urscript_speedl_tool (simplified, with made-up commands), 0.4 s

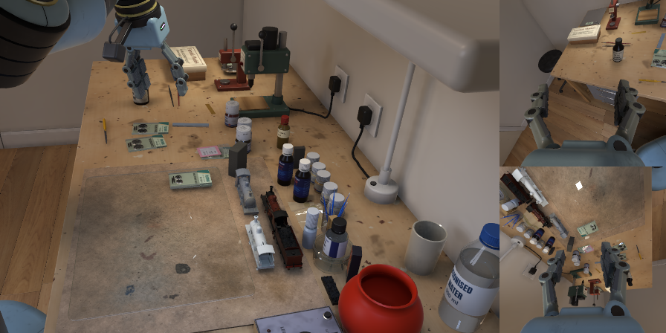R -139 326 751, 17 96 22, -96 11 25, 62. L -577 366 1218, 61 50 62, 52 34 -78, 104. Camera 599, 2 54 84, 100 -5 0

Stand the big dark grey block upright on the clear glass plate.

right: speedl(in_tool([-0.101, -0.021, 0.110, 0.38, -0.19, -0.53]), a=5)
right: rq_move(102)
left: speedl(in_tool([0.000, 0.000, 0.000, 0.00, 0.00, 0.00]), a=5)
left: rq_move(0)
